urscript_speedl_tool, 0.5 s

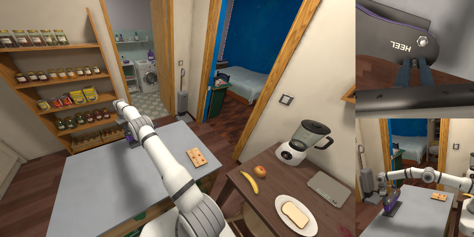R -395 640 694, 0 100 -1, -62 -1 -78, 15. Base. Camera 791, 0 61 79, 100 0 0

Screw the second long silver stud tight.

speedl(in_tool([0.001, 0.000, -0.001, 0.00, 0.00, -0.39]), a=5)
rq_move(198)
set_base([0.000, 0.000, 0.000])
